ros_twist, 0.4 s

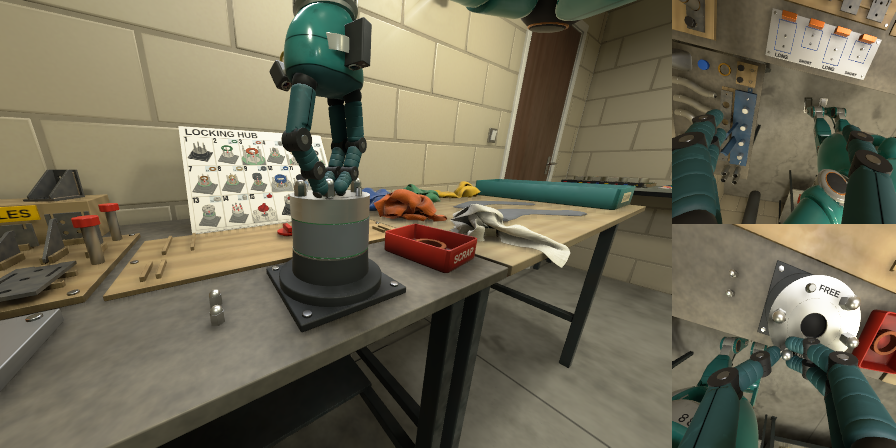R 373 -214 1000, 1 0 -100, 21 -98 0, 4, tips 0 -12 146, 12 10 146, -12 9 146. L 339 403 1263, 0 0 -100, 0 -100 0, 126, tips 0 75 145, 12 -74 147, -12 -74 147. Base. Head -40 15. Camera 175 -60 1018, 74 -62 -26, -64 -77 0

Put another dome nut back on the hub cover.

right_twist: {linear: {x: -0.005, y: -0.003, z: 0.002}, angular: {x: -0.01, y: 0.02, z: 2.06}}
right_gripper: {position: 0.018}
right_thumb: {thumb_x: 0.000, thumb_y: -0.016, thumb_z: -0.002}
right_index: {index_x: 0.000, index_y: 0.015, index_z: 0.000}
right_middle: {middle_x: 0.000, middle_y: 0.021, middle_z: 0.001}
left_twist: {linear: {x: 0.000, y: 0.000, z: 0.000}, angular: {x: 0.00, y: 0.00, z: 0.00}}
left_gripper: {position: 0.126}
left_thumb: {thumb_x: 0.000, thumb_y: 0.000, thumb_z: 0.000}
left_index: {index_x: 0.000, index_y: 0.000, index_z: 0.000}
left_middle: {middle_x: 0.000, middle_y: 0.000, middle_z: 0.000}
cmd_vel: {linear: {x: 0.000, y: 0.000}, angular: {z: 0.000}}
head: {pan: 0.00, tilt: 0.00}
